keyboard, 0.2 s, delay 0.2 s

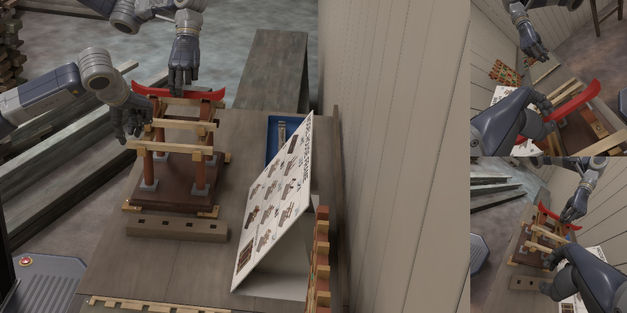R -219 738 1280, 0 100 -1, 44 1 90, 28, tips 15 25 124, 24 68 125, 6 68 125, -10 40 66, -22 39 60. L -123 739 1517, 0 100 -1, 10 1 99, 9, tips 15 -35 123, 24 -59 125, 6 -59 124, -10 -43 56, -22 -42 51. Base. Camera 1026, 2 52 85, 100 -3 0

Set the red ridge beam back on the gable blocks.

L> f2 w2 l1 x9
